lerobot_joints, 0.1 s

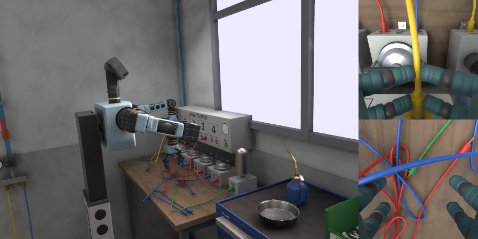R joints 73 27 -95 113 71 -85 -96, 352 -34 126, 0 -1 -100, -100 -7 0, 72, tips 19 -45 132, 19 43 131, -19 45 131, -19 -44 131. L joints 71 50 -60 62 72 -95 -83, 569 423 223, 4 0 -100, 1 100 0, 2, tips 19 8 108, 19 -10 108, -19 -12 107, -19 12 107. Torso joints 825. Base. Camera -270 -1464 674, 42 89 -17, 90 -44 -7
{"right_j1.pos": 73.0, "right_j2.pos": 26.7, "right_j3.pos": -95.4, "right_j4.pos": 113.1, "right_j5.pos": 70.9, "right_j6.pos": -84.7, "right_j7.pos": -95.9, "right_grip.pos": 64, "right_thumb_x.pos": 18.7, "right_thumb_y.pos": -44.7, "right_thumb_z.pos": 131.7, "right_index_x.pos": 18.6, "right_index_y.pos": 43.5, "right_index_z.pos": 130.9, "right_middle_x.pos": -18.6, "right_middle_y.pos": 44.5, "right_middle_z.pos": 130.8, "right_ring_x.pos": -18.6, "right_ring_y.pos": -44.1, "right_ring_z.pos": 130.8, "left_j1.pos": 71.0, "left_j2.pos": 50.3, "left_j3.pos": -60.0, "left_j4.pos": 61.7, "left_j5.pos": 71.7, "left_j6.pos": -95.3, "left_j7.pos": -83.3, "left_grip.pos": 2, "left_thumb_x.pos": 18.6, "left_thumb_y.pos": 8.4, "left_thumb_z.pos": 108.0, "left_index_x.pos": 18.6, "left_index_y.pos": -9.6, "left_index_z.pos": 107.7, "left_middle_x.pos": -18.6, "left_middle_y.pos": -11.6, "left_middle_z.pos": 106.9, "left_ring_x.pos": -18.6, "left_ring_y.pos": 11.6, "left_ring_z.pos": 107.2, "t1.pos": 825.2, "forward.pos": 0.0, "left.pos": 0.0, "turn_left.pos": 0.0}

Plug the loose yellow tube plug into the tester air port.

{"right_j1.pos": 73.0, "right_j2.pos": 26.7, "right_j3.pos": -95.3, "right_j4.pos": 112.6, "right_j5.pos": 71.0, "right_j6.pos": -84.5, "right_j7.pos": -96.3, "right_grip.pos": 65, "right_thumb_x.pos": 18.7, "right_thumb_y.pos": -44.6, "right_thumb_z.pos": 131.9, "right_index_x.pos": 18.6, "right_index_y.pos": 43.8, "right_index_z.pos": 130.9, "right_middle_x.pos": -18.6, "right_middle_y.pos": 44.8, "right_middle_z.pos": 130.9, "right_ring_x.pos": -18.6, "right_ring_y.pos": -44.8, "right_ring_z.pos": 130.4, "left_j1.pos": 72.2, "left_j2.pos": 47.6, "left_j3.pos": -60.1, "left_j4.pos": 57.1, "left_j5.pos": 70.7, "left_j6.pos": -93.9, "left_j7.pos": -85.2, "left_grip.pos": 0, "left_thumb_x.pos": 18.6, "left_thumb_y.pos": -9.2, "left_thumb_z.pos": 90.7, "left_index_x.pos": 18.6, "left_index_y.pos": 13.8, "left_index_z.pos": 80.6, "left_middle_x.pos": -18.6, "left_middle_y.pos": 11.2, "left_middle_z.pos": 82.9, "left_ring_x.pos": -18.6, "left_ring_y.pos": -11.4, "left_ring_z.pos": 81.8, "t1.pos": 825.3, "forward.pos": 0.0, "left.pos": 0.0, "turn_left.pos": 0.0}
